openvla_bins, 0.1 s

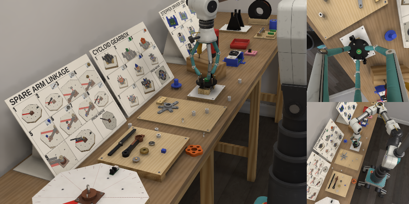R 224 -119 1742, 6 89 44, -11 -44 89, 54, tips 0 -34 199, 29 16 199, -29 17 199. Camera 770, -6 -89 -44

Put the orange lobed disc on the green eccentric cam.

124 134 110 129 138 134 104 128 128 128 128 128 128 128 128 128
